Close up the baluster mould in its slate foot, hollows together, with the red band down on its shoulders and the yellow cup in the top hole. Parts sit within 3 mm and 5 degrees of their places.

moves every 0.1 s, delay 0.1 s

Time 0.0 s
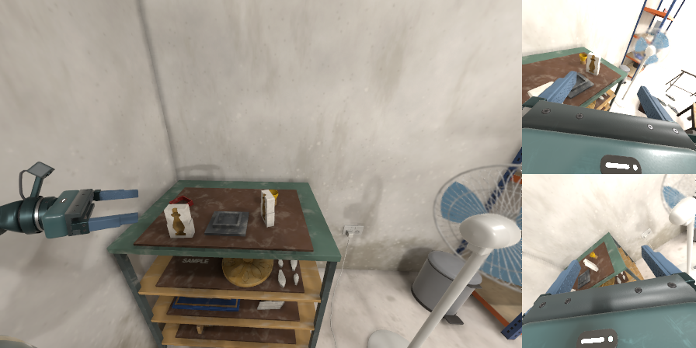C525 R590524287506532594590540480110e631563213 L424559335582520554555499417110e382594246

hold
B504500502
B513501509
B526501517
B538502525
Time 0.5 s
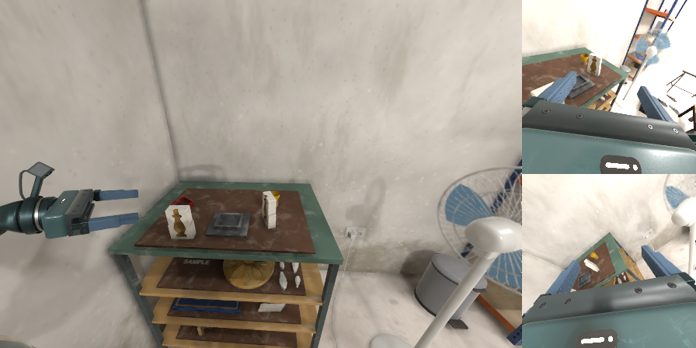C524 R590524287506532595590540481110e631563212 L424559335582520554555499417110e382594246

B548503531
B556504537
B561505540
B562505541
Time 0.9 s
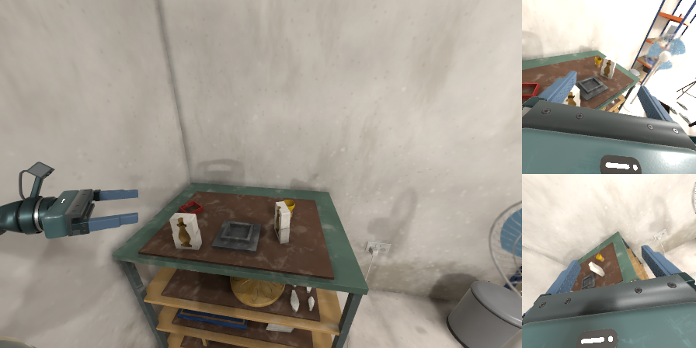C524 R590524287506532595590540481110e630563208 L424559335582520554555499417110e381594244

B562505541
B558505539
B552504535
B544503529
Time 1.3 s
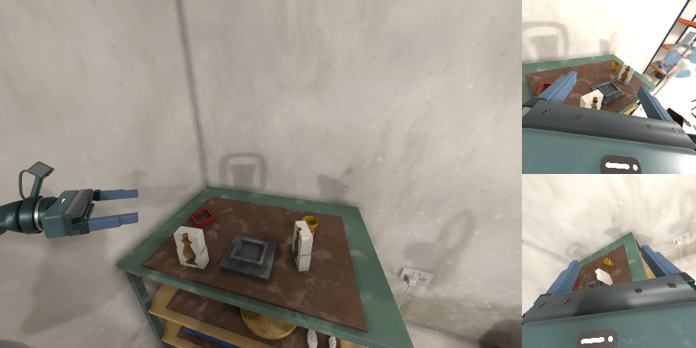C525 R590524287506532594589540480110e630563208 L424559335582520554555499417110e381594244

B533502522
B520501513
B508500505
hold
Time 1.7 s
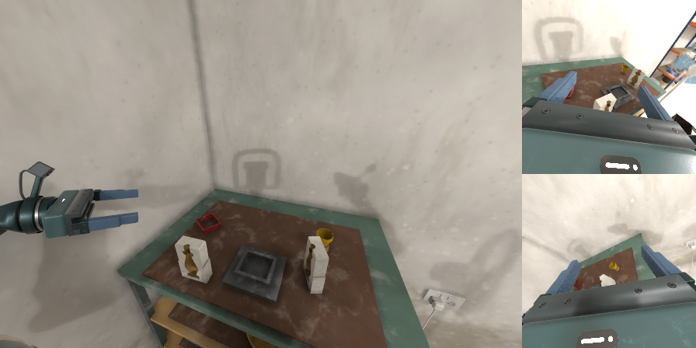C525 R590524287506532594590540480110e631562212 L424560335582520554555498417110e382594245

hold
hold
hold
hold
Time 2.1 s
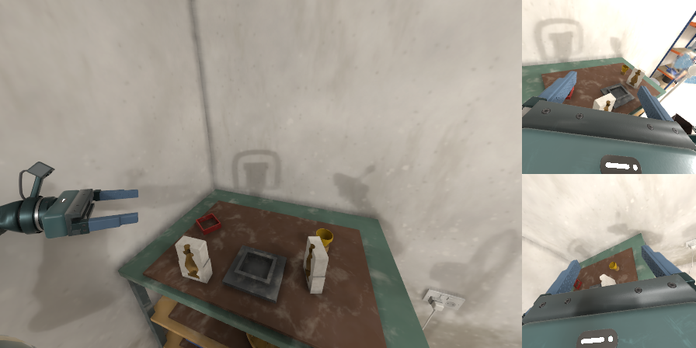C525 R590524287506532594590540480110e631563213 L424559335582520554555499417110e382594246

hold
L505495502504499501500
L512489506509497502500
L521479510516495504500
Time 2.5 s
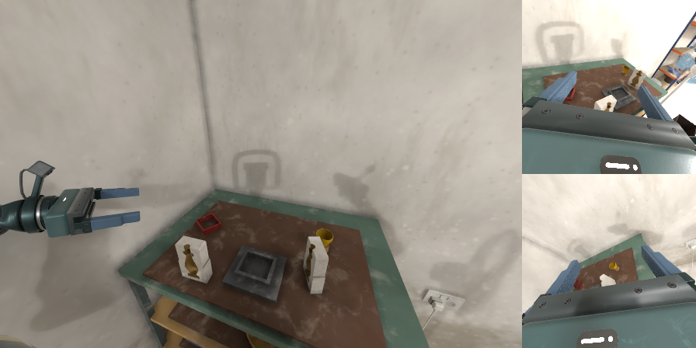C525 R590524287506532594590540480110e631563213 L425558335581519556556503417110e382595246

L528469514523494505500
L531459515528493505500
L533453513531492504500
L532449510532492503500
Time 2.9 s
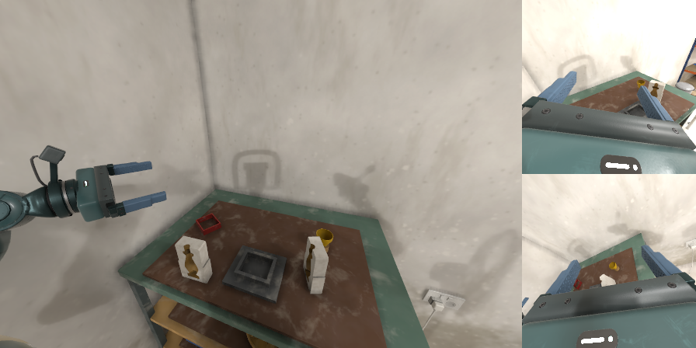C525 R590524287506532594590540480110e631563213 L437543342574502567562535430110e382595252

L531447506533492503500
L529446501534493502500
L528446496534494501500
L526448491533495500500
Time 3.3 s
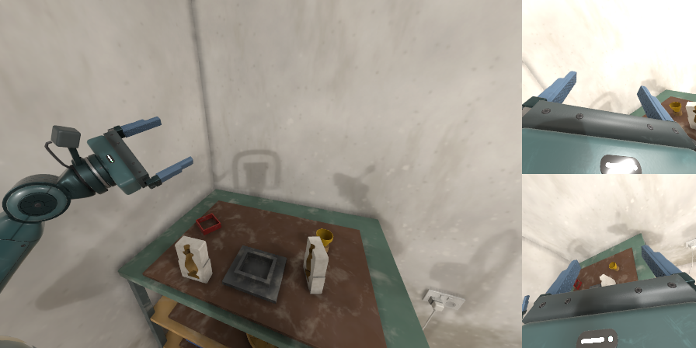C525 R590524287506532594590540480110e631563213 L450520344567471569566565463110e382590263

L524450486533496500500
L523453481534497500500
L521457478534498500500
L519463474534500499500
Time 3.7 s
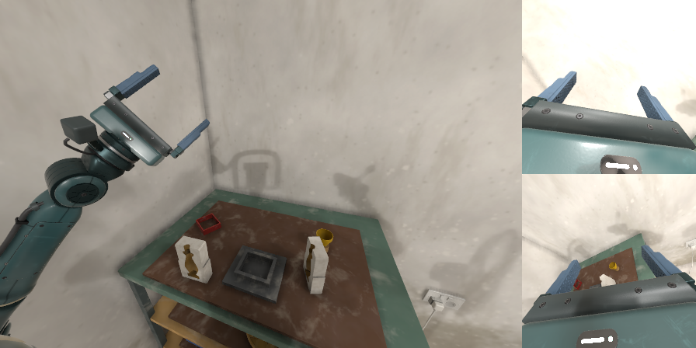C525 R590524287506532594590540480110e631563213 L461499337563441550567574504110e386587277

L517468471533500499500
L513474468533501499500
L511480466533502498500e495472512
L508487465533502498500e501482513
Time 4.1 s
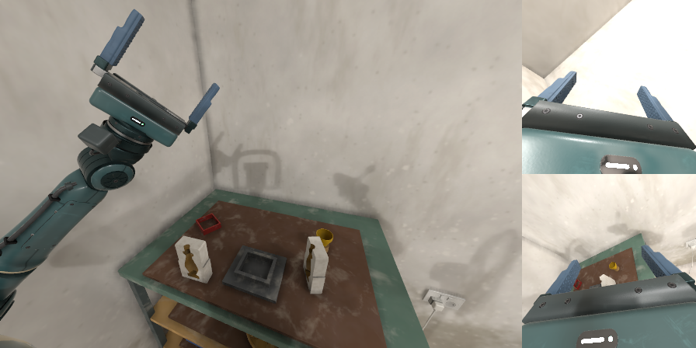C525 R590524287506532594590540480110e631563213 L468485324563424515567563539110e384576285

L506494465534503498500e506486515
L504502464534504498500
L502509463533505498500
L501517464533505499500
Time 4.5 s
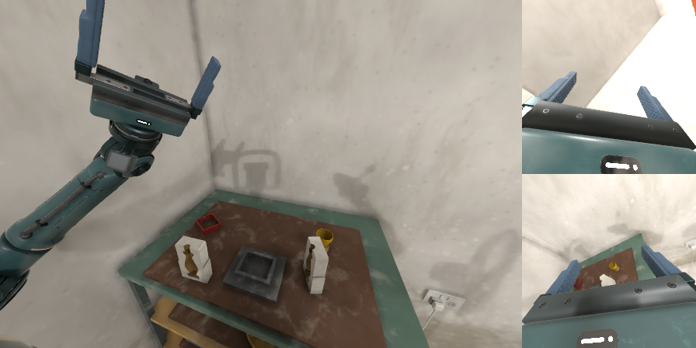C525 R590524287506532594590540480110e631563213 L471485306560427468571530563110e387569292

L502523465533505499500
L502531466533505499500
L502538468534505500500
L502544472534505501500
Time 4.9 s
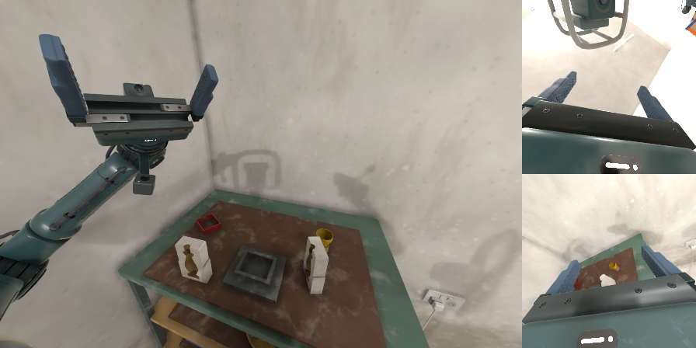C525 R590524287506532594590540480110e631563213 L472495293557448436575501566110e390569295

L503548477534505501500
L503552482533504502500
L502556488533504502500
L502558493534504503500
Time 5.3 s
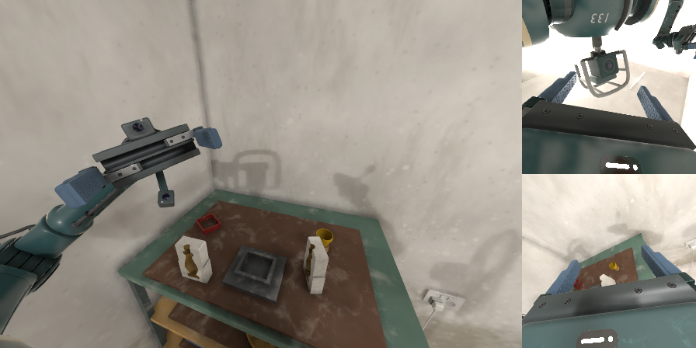C525 R590524287506532594590540480110e631563213 L474517284553488416579472554110e393569299

L503559500534504503500
L503559507533504503500
L502558512534503504500
L502556518534502504500
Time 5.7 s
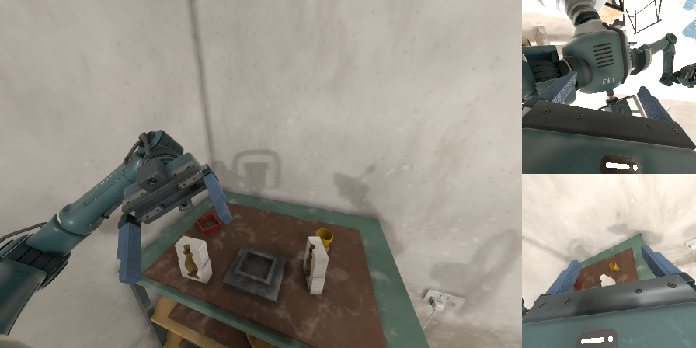C525 R590524287506532594590540480110e631563213 L475546286547539421584453527110e395569301

L503553524534502504500
L503549530534502504500
L503545535533502504500e498493501
L502539539533502504500e498492501
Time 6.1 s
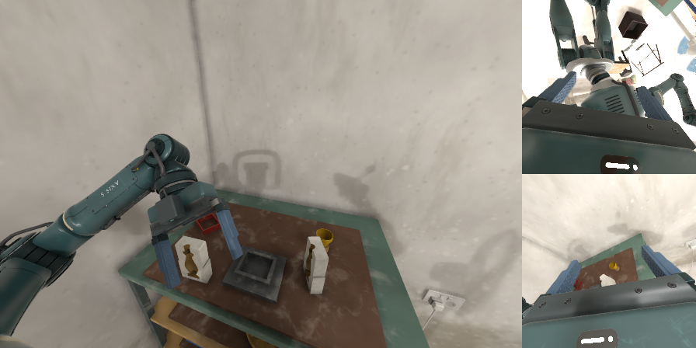C525 R590524287506532594590540480110e631563213 L476566297542572444587451503110e396569302

L501533542534501504500e500495501
L502527545534501505500e501497502
L502521547534501505500
L503513548534501504500
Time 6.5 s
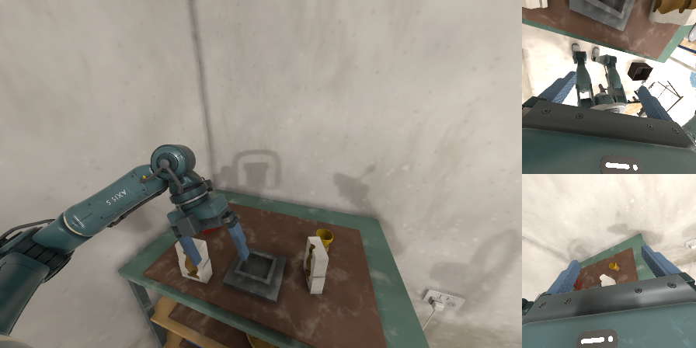C525 R590524287506532594590540480110e631563213 L477579315534593485590463479110e396566302

L503506547534500504500
L502499545533500504500
L502493540530500504500
L502489533526500503500
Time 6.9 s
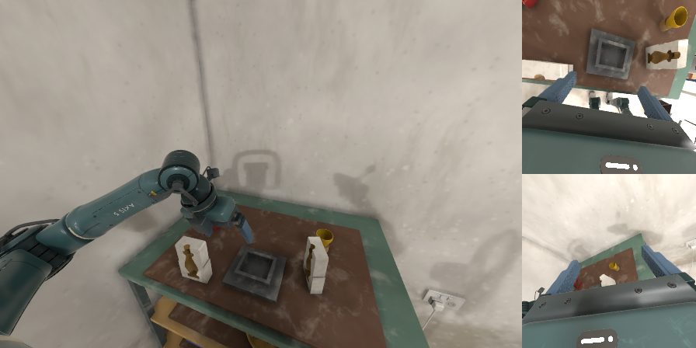C525 R590524287506532594590540480110e631563213 L477581335527591531592485464110e397566303

L502489524521500503500
L501491516514500502500
L501494510509500501500
L501497505
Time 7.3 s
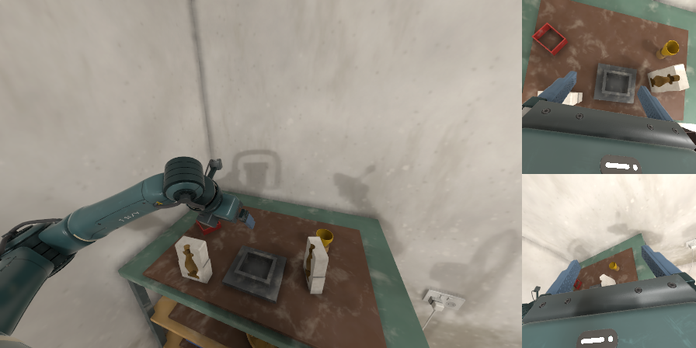C525 R590524287506532594590540480110e631563213 L478577345524580555592499462110e398565304

hold
hold
hold
L493502498499500500500
L485504495498499501500
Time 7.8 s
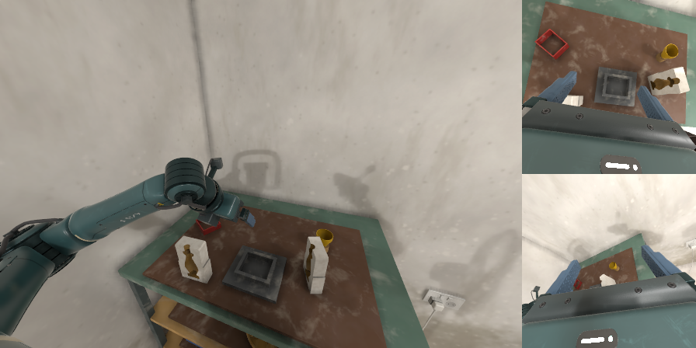C525 R590524287506532594590540480110e631563213 L478576346523579557592500462110e398565304

L473506490496497502500
L462508487494496502500
L455509485493496502500
L452510483493495502500
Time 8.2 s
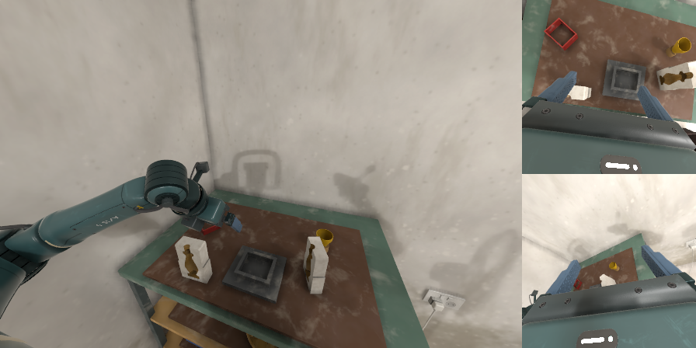C525 R590524287506532594590540481110e631563213 L467579342520582553594500465110e389563297

L454510483493495503500
L458510485493496503500
L471513492494497502500
L483516500496497501500
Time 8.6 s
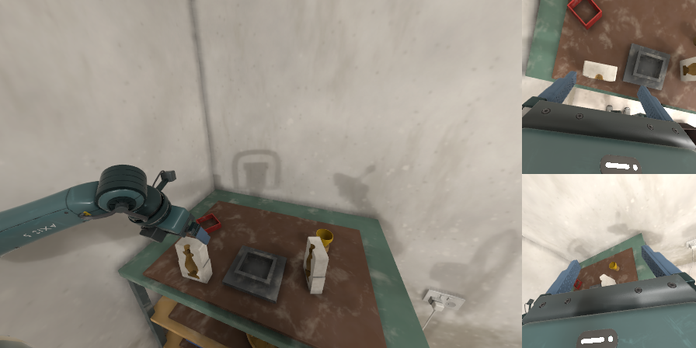C525 R590524287506532595590540481110e631563213 L447583335513588546596500472110e374554278

L493515504
L499511504
hold
L501501500499500500500
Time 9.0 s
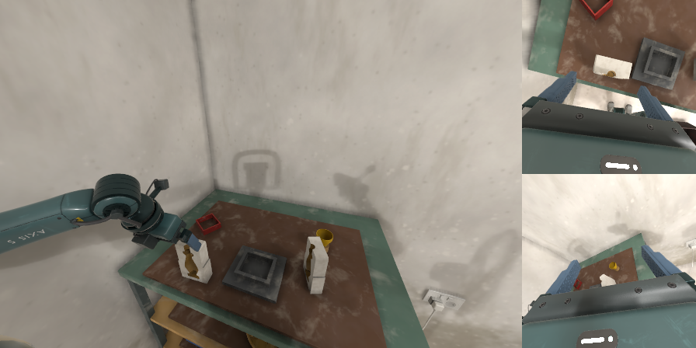C525 R590524287506532594590540481110e631563213 L443589335511590543597500474110e373552274

L501500500
hold
hold
hold
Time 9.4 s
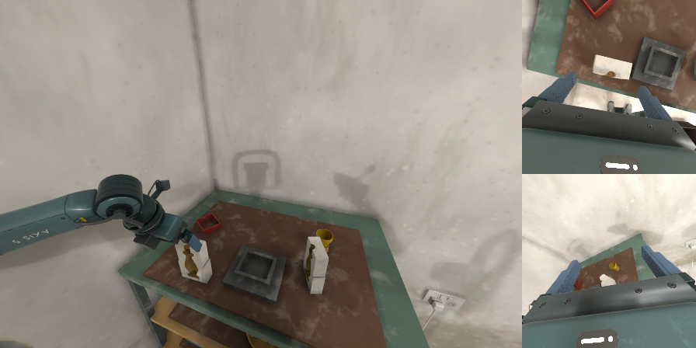C525 R590524287506532594590540480110e631563213 L443590336511590542597500474110e373553275

L500493500500500500488
L500488500501500500500
L502496501502500500500
L505511504502500500500
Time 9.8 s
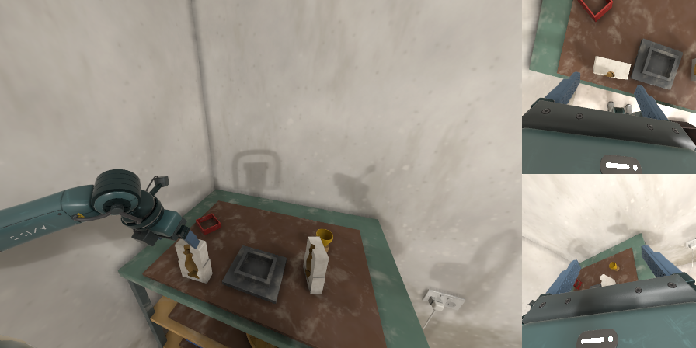C525 R590524287506532594590540480110e631563213 L443587336511590543597500474098e373553275

L506527511
L506537518
L506535518
L504528514501500499500
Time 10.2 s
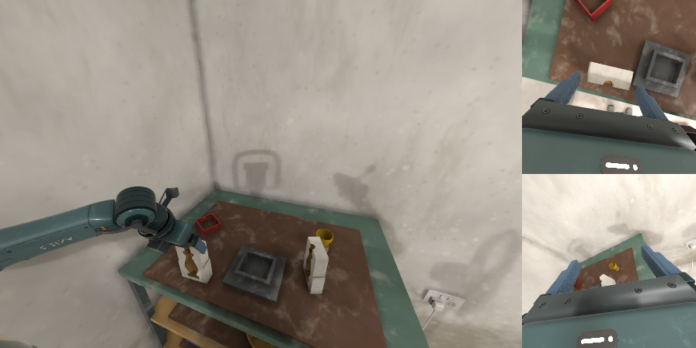C525 R590524287506532594590540480110e631563213 L446599341511589544597501474098e375557278

L502519509
L501512506500500500472
L501506503
hold
